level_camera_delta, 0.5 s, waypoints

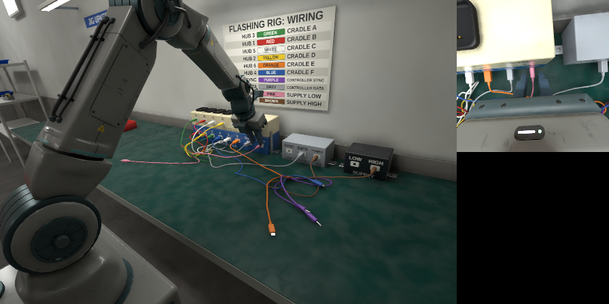R 73 318 807, 27 90 33, 77 0 -64, 23. Base. Camera 382, -4 40 92, 100 9 0

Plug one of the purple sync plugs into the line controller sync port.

R510461409500550501500 B500500500
